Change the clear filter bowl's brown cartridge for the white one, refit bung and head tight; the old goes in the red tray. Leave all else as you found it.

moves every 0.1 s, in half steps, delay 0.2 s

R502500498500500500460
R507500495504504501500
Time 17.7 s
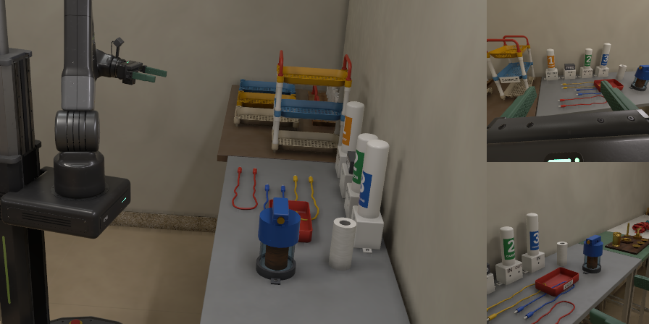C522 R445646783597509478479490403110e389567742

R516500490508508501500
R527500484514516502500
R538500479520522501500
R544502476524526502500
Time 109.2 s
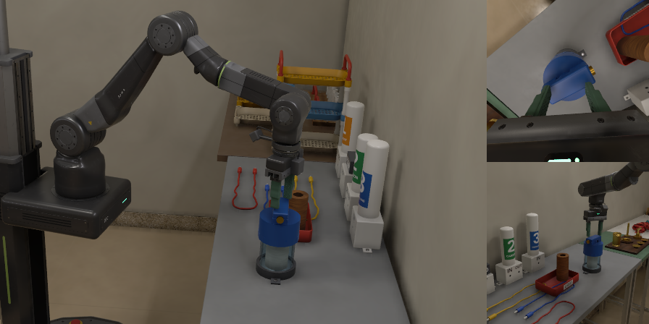C522 R536676619500600500542500591058e463584666

R498498502500392500500
R498498502500392500500
R498500502500394500500
R500498502500394500500
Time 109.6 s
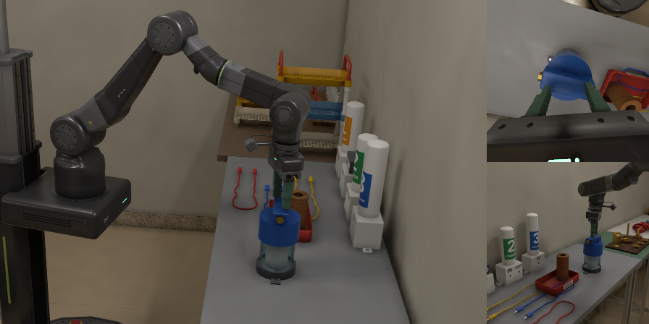C522 R536676619500600500463500593058e463584666

R500498502500394500500
R498504502500400500500
R498526502500426500500
R498542500500454500500
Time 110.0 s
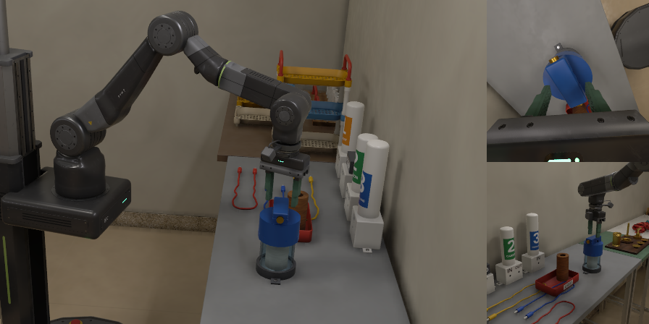C522 R536676619500600500407500538058e463585666

R498536500500476500500
R498518502
R498506502498498498500
hold
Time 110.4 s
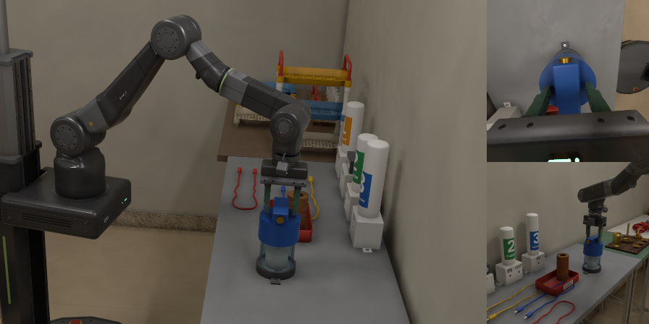C522 R536684619500600501400499507058e466587665

R498498502500500500500
R498498502500500500460
R498498502500500500460
R498498502500500500460
R500498500500500500460
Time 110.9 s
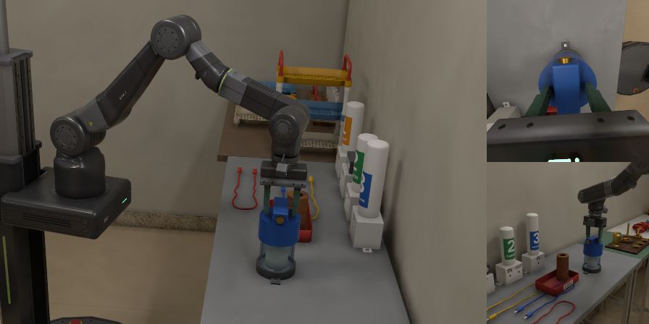C522 R536684619500600500400500507058e466587666

R498500502500500500490
R498500502500500500490
R498500502500510500490
R498500502500548500500
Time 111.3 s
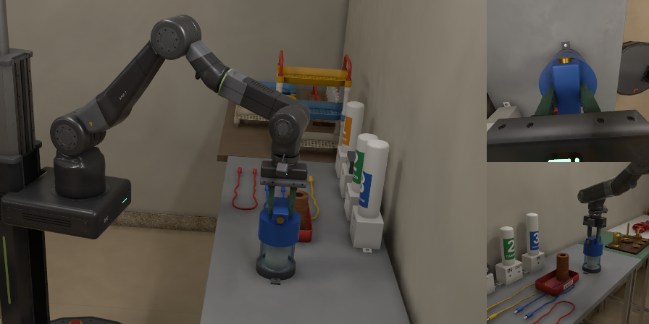C522 R536684619500600500400500507038e466587666

R498500502500580500500
R498500502500570500500
R498500502500546500500
R496500501500536500500
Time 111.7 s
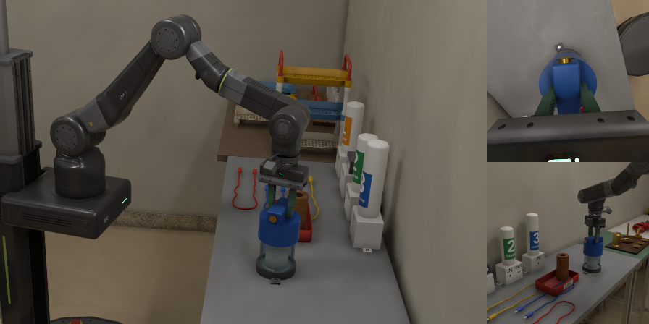C522 R536684619500600500411500545038e466587666

R496500501500534500500
R496500501500534500500
R496500501500540500500
R496500501500566500500
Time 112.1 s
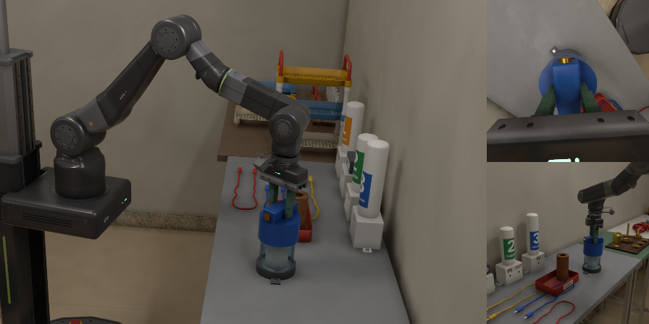C522 R536684619500600500427500568038e466587666

R496500501500590500500
R496500501500600500500
R496500501500604500500
R496500501500604500500
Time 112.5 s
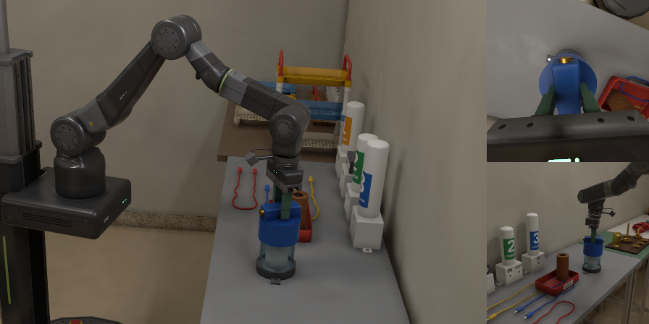C522 R536684619500600500473500596038e466587666

R495500503500604500500
R495500503500604500500
R495500503500602500500
R495500503500602500500
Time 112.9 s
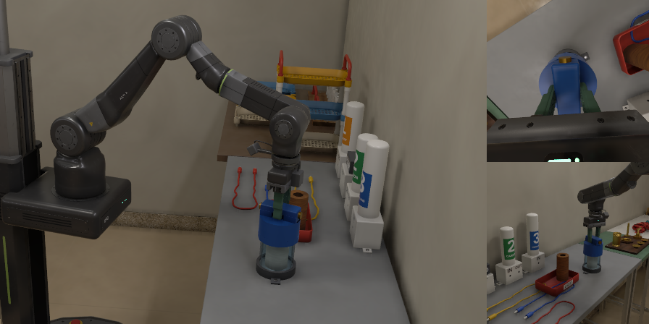C522 R536684618500600500550500587038e466587665

R495500503500600500500
R497500504500584500500
R497500504500564500500
R497500504500550500500
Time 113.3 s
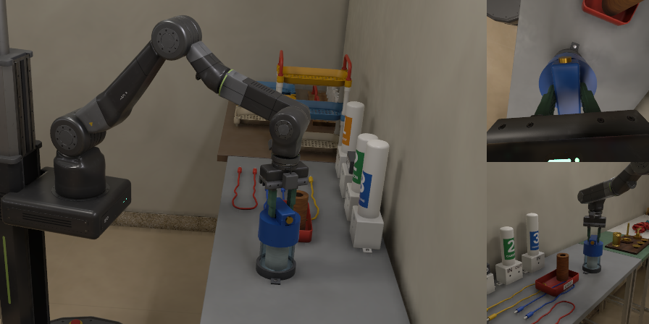C522 R536684618500600500596500529038e466587665

R497500504500542500500
R497500504500534500500
R497500504500526500500
R497500504500516500500
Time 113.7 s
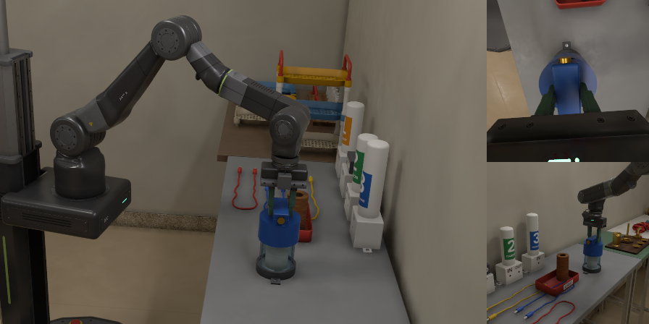C522 R536684618500600500600500495038e466587665

R498498502500500500500
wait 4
R498498502500498500540
R498498502500498500540
R498498502500500500540
R498498502500500500540
R498498502500500500540
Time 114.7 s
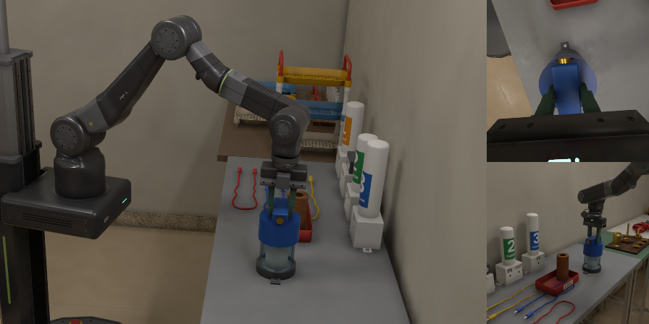C522 R536684618500600500599500490038e466587665

R500498502500498500523
hold
R498488502
R498470502
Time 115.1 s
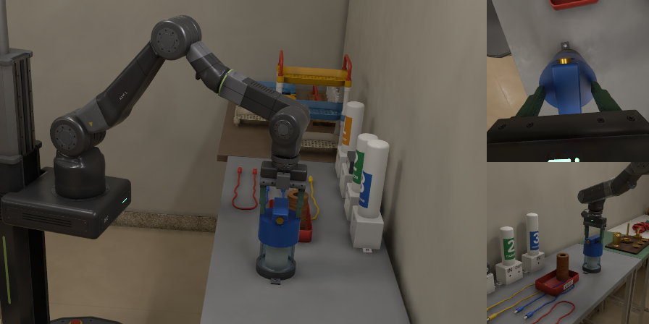C522 R536684618500600500600500490078e466587665

R498460502499502496500
R498462502499502494500
R489462504498500490500
R478460511497500481500
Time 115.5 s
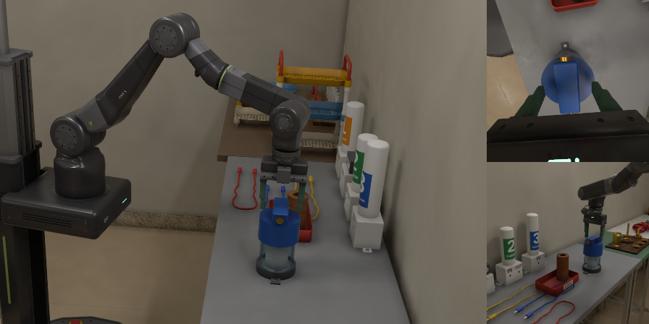C522 R536680619501600500599499490080e464585666

R463458519496500473500
R452462521497500467500
R448466524497500465500
R445468526495500465500
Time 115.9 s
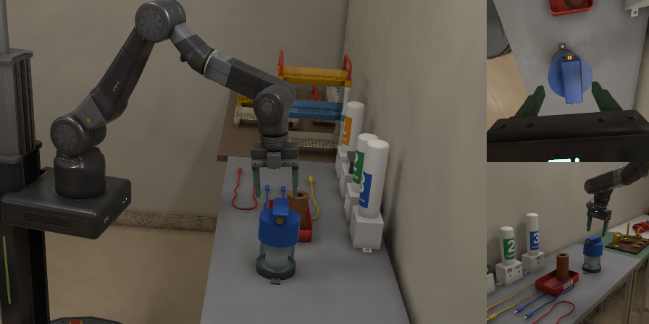C522 R532671621514599498598485490080e453575670

R441472528495500467500
R441474528495500467500
R443474528495500467500
R445476526497500469500
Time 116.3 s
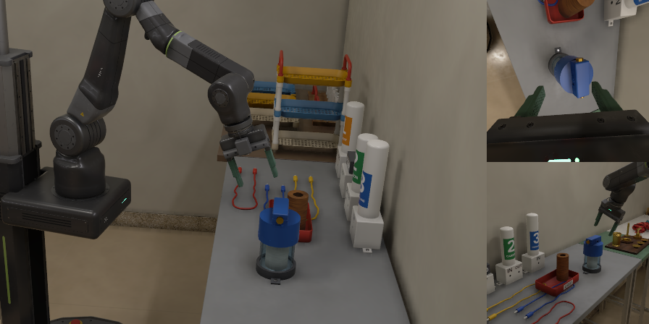C522 R520665626540592494591460491080e432564677

R454482521498500473500
R467488515497498481500
R480494509500498490500
R493498503500500498500
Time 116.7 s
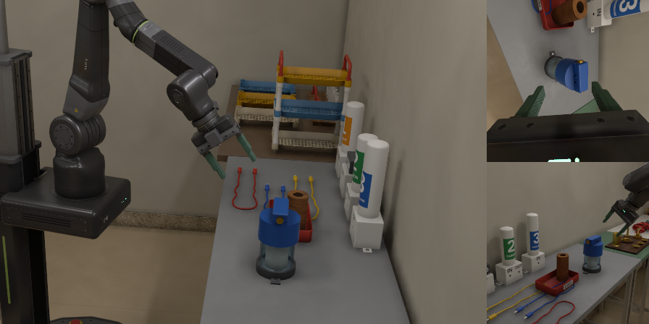C522 R509660631560579492579439492080e415558684

hold
R500498502500500500500
R500498502
hold
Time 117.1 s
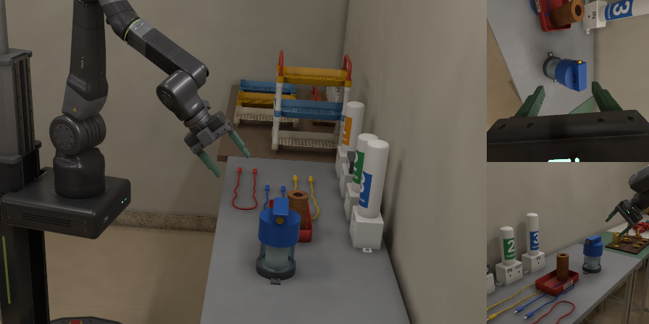C522 R506659632564577491576436493080e412557685

hold
hold
hold
hold
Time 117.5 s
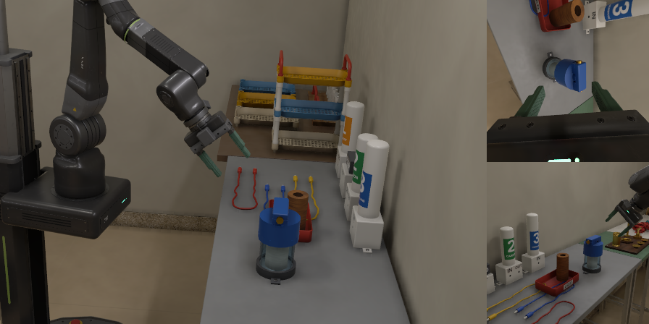C522 R506659632564576491576436493080e412557685

hold
hold
hold
hold
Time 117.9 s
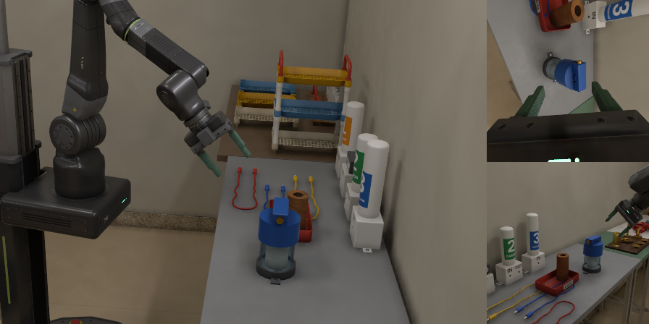C522 R506659632564576491576436493080e412557685

done
